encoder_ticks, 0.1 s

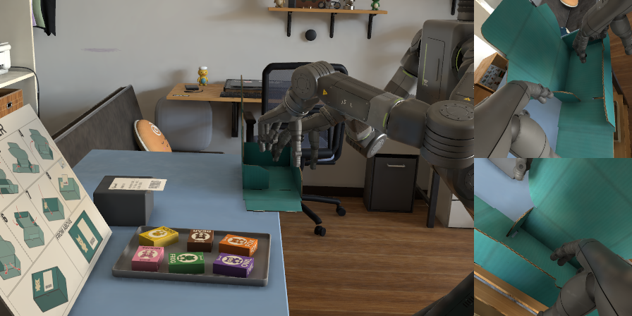R joints 28 10 -55 122 -12 -99 50, 403 -6 915, 21 1 -98, 98 5 21, 87, tips 14 -6 125, 24 97 126, 6 96 125, -10 41 65, -22 39 59. L joints 56 58 -52 110 84 -62 -12, 450 187 984, 4 -6 -100, -57 82 -7, 96, tips 15 12 123, 23 -107 124, 6 -107 125, -10 -40 66, -21 -39 60. Torso joints 325. Base. Camera 517 1486 1341, 2 -96 -27, -100 -3 3
2364,2156,1427,3431,1914,921,2614,87,14,-6,125,24,97,126,6,96,125,-10,41,65,-22,39,59,2688,2709,1451,3301,3000,1342,1915,96,15,12,123,23,-107,124,6,-107,125,-10,-40,66,-21,-39,60,325,0,0,2048

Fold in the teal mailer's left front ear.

2364,2156,1427,3431,1914,921,2614,89,15,-5,125,24,99,126,6,98,125,-10,41,65,-21,39,59,2687,2709,1451,3302,3000,1342,1916,96,15,12,123,23,-106,124,6,-107,124,-10,-40,67,-22,-39,60,325,0,0,2048
